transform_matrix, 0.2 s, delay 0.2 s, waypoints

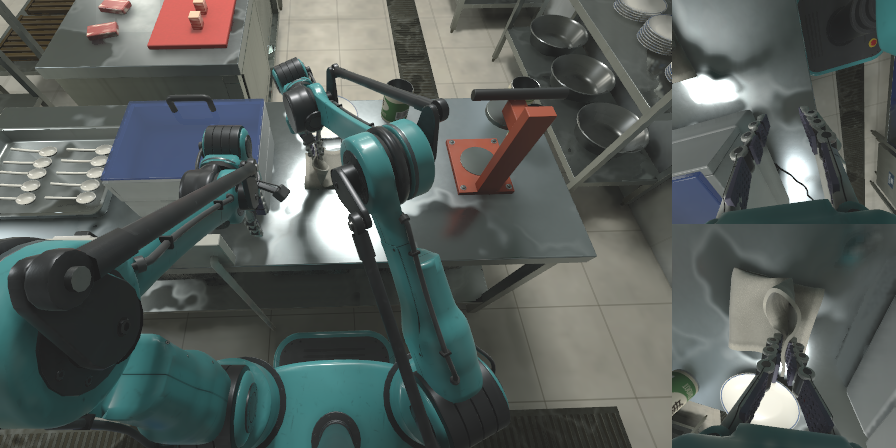R 660 35 66, -1 -17 -99, 4 98 -17, 7. L 420 170 121, 0 1 -100, -100 6 0, 47. Camera 48 -1 798, 47 -1 -88, -3 -100 0
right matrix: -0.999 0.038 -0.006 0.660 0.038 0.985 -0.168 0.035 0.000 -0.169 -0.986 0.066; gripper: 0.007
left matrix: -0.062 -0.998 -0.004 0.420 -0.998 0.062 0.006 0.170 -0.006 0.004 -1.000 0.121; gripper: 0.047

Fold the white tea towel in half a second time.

right matrix: -0.999 0.040 -0.008 0.660 0.041 0.986 -0.163 0.047 0.001 -0.163 -0.987 0.042; gripper: 0.006
left matrix: -0.063 -0.998 -0.015 0.420 -0.998 0.063 0.004 0.168 -0.003 0.015 -1.000 0.121
